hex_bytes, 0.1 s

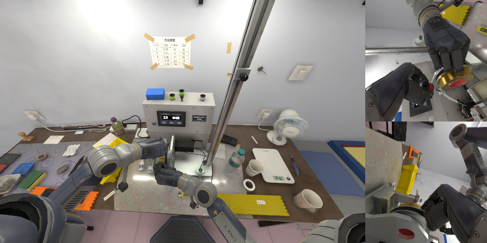R -98 548 248, -35 36 86, -94 -13 -33, 0, tips 21 44 80, 18 48 125, 6 43 75, -10 40 66, -22 39 59. L -101 472 303, 3 68 73, -100 5 0, 12, tips 17 -28 124, 16 -64 125, 6 -45 62, -10 -43 55, -22 -42 51. Base. Head 3 46. Camera 1504, 0 72 70, 100 0 0

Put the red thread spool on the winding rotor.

800800800800800800FFF800800800800800800800800800800800800800800800800800800800800800FFF800800800800800800800800800800800800800800800800800800800800
